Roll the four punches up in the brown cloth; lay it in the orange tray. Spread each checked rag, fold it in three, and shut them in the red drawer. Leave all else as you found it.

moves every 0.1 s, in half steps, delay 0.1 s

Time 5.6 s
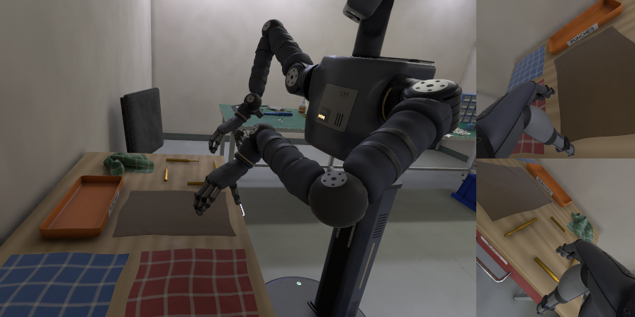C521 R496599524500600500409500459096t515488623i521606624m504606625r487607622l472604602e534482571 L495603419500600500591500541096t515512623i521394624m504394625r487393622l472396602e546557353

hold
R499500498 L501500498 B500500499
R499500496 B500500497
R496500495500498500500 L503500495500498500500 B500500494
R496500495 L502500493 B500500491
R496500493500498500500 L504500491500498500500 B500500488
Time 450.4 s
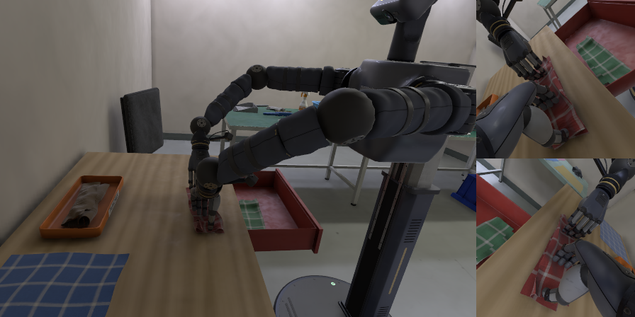C521 R480617467500600499518499402055t515511624i521581626m504581625r488581621l473582609e520526536 L489618423500600501518501402053t515488624i521420625m504420625r487419622l473417610e546525367

R502504492t500505500i500495500m500495500r500495500l500494500 L498502508i500505500m500505500r500505500l500504500
R502502494t500505500i500494500m500495500r500495500l500495500 L498502508t500496500i500505500m500505500r500505500l500505500
R502504494i500494500m500495500r500495500l500495500 L498502506t500496500i500505500m500505500r500505500
R502504492t500505500i500494500m500495500r500495500l500495500 L498502506t500495500i500505500m500505500r500505500l500504500
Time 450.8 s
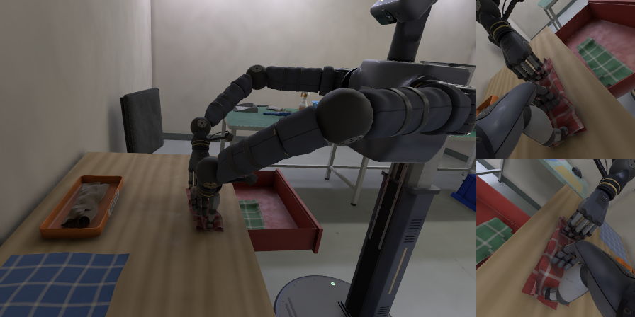C521 R481617466500600498518498402046t515514624i521575626m504574625r488574621l473575609e520526535 L489618425500600502518502402043t515484624i521426625m504426625r487426622l473422609e546525368

R502502492t500505500i500494500m500495500r500495500l500495500 L500502506i500505500m500505500r500505500l500505500
R502504492t501506500i500494500m500495500r500495500l500495500 L500502506t501495500i500505500m500505500r500505500
R500504492t501506500i500494500m500495500r500495500l500495500 L498502506t501495500i500505500m500505500r500505500l500505500
R502504494t501506500i500494500m500495500r500495500l500495500 L498502508t501495500i500505500m500505500r500505500l500505500
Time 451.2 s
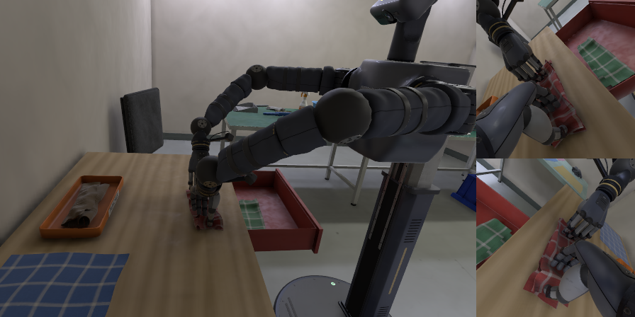C521 R481617465500600498518498402037t514517625i521568626m504569625r488569621l473569609e520526534 L489618426500600502518502402035t514482624i521431625m504432625r488431622l473427609e545525368

R502504494t500507500i500493500m500495500r500495500l500495500 L498502508t500495500i500505500m500505500r500505500l500505500
R502504492t500507500i500493500m500495500r500495500l500495500 L498502506t500495500i500505500m500505500r500505500l500505500
R502504492t500507500i500493500m500495500r500495500l500495500 L498504506t500495500i500505500m500505500r500505500l500505500
R502504494t500507500i500493500m500495500r500495500l500495500 L498504506t500494500i500505500m500506500r500505500l500505500
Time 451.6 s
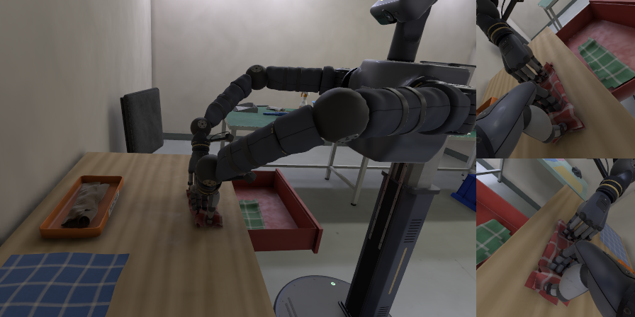C521 R481617463500600498518498402023t515522625i521559626m504562625r488562621l473562609e519526533 L488617427500600502518502402024t515477624i521438626m504439626r488438622l473434609e545525369

R502504494t500508499i500493499m500495500r500495500l500495500 L500502506t500494500i500506500m500506500r500505500l500505500
R500504492t501508500i500492499m500495500r500495500l500495500 L500502506t501493500i500506500m500506500r500505500l500505500
R502504492t501508499i500493498m500495500r500495500l500495500 L498504506t501493500i500506500m500506500r500505500l500505500
R502504492t500508500m500495500r500495500l500495500 L498504506t501493499i500506499m500506499r500505500l500505500
